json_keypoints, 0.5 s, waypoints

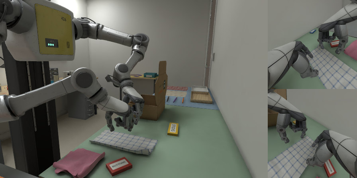R 537 -131 83, -7 25 -97, 96 29 1, 31, tips 13 18 134, 16 84 135, 7 47 81, -11 43 71. L 537 -40 83, -7 -25 -96, -96 29 0, 32, tips 13 -18 134, 16 -84 136, 6 -47 80, -11 -43 71. Base. Camera 782 -637 344, -35 92 -19, 93 36 0
{"right": {"points": [545.3, -160.9, 199.3, 512.4, -138.9, 83.2, 561.5, -123.9, 83.4], "thumb": [13.2, 18.0, 134.3], "index": [16.0, 83.7, 135.3], "middle": [6.7, 47.2, 80.5], "ring": [-10.6, 43.1, 71.0]}, "left": {"points": [545.5, -9.9, 198.7, 511.8, -32.6, 82.9, 561.5, -47.6, 82.9], "thumb": [13.1, -17.6, 134.2], "index": [16.4, -84.1, 135.7], "middle": [6.5, -47.2, 80.0], "ring": [-10.6, -43.4, 71.1]}, "base": [0.0, 0.0, 0.000]}

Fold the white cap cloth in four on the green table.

{"right": {"points": [538.7, -165.6, 133.3, 506.1, -142.2, 17.3, 555.7, -129.0, 17.4], "thumb": [13.7, 18.0, 134.4], "index": [16.6, 84.1, 135.9], "middle": [6.7, 47.2, 80.6], "ring": [-10.7, 43.7, 70.6]}, "left": {"points": [545.0, -13.8, 133.3, 509.9, -35.0, 17.5, 559.5, -51.8, 17.4], "thumb": [13.4, -17.1, 134.6], "index": [16.3, -84.2, 135.5], "middle": [6.6, -46.6, 79.8], "ring": [-10.6, -43.4, 71.2]}, "base": [0.1, -0.1, 0.000]}
